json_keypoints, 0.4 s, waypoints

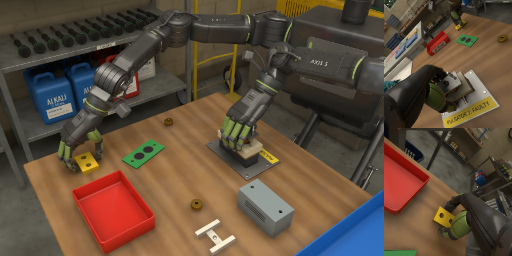R 687 -361 818, 1 0 -100, 97 -25 1, 49, tips 15 13 125, 24 77 126, 7 77 126, -10 42 57, -22 41 52. L 400 -90 863, -1 0 -100, -97 24 1, 61, tips 15 -8 124, 21 -83 125, 4 -83 125, -12 -84 122, -27 -85 109. Base. Camera 1013 278 1416, -61 -52 -60, -65 76 0
{"right": {"points": [686.3, -361.1, 938.4, 653.8, -352.4, 818.2, 720.3, -369.8, 818.6], "thumb": [15.1, 13.0, 124.7], "index": [23.7, 76.5, 125.5], "middle": [6.6, 76.8, 125.8], "ring": [-9.8, 41.8, 56.7], "little": [-22.2, 40.6, 51.5]}, "left": {"points": [400.9, -89.8, 983.3, 360.5, -79.9, 863.7, 438.6, -99.6, 862.8], "thumb": [15.0, -7.7, 124.5], "index": [21.0, -83.1, 125.3], "middle": [4.2, -83.4, 125.3], "ring": [-12.2, -83.5, 121.6], "little": [-27.1, -85.3, 109.1]}, "base": [0.0, 0.0, 0.000]}

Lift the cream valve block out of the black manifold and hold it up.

{"right": {"points": [686.5, -361.0, 940.1, 651.0, -351.6, 819.9, 723.5, -370.5, 820.4], "thumb": [15.3, 11.4, 124.6], "index": [23.7, 81.4, 125.4], "middle": [6.5, 81.8, 125.7], "ring": [-9.8, 40.8, 63.7], "little": [-21.2, 39.6, 57.5]}, "left": {"points": [400.9, -89.8, 983.1, 365.5, -81.2, 863.5, 433.5, -98.4, 862.7], "thumb": [15.0, -14.0, 124.5], "index": [21.0, -79.5, 125.3], "middle": [4.2, -79.7, 125.3], "ring": [-12.1, -75.6, 121.6], "little": [-27.9, -77.8, 109.3]}, "base": [0.0, 0.1, 0.000]}
